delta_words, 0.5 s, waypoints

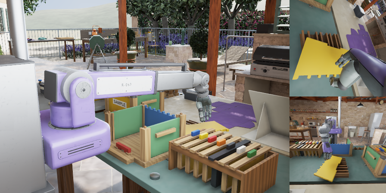R 298 501 1446, 7 95 -32, 22 29 93, 40, tips 15 18 122, 21 73 123, 4 73 123, -13 75 119, -27 76 107. Base. Camera 1398, 0 25 97, 100 0 0

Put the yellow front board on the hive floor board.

R right 12 down 9 near 14 tipnear 10 cw 34 tipleft 7 close 2t499503500i500501500m500501500r500500500l500500500
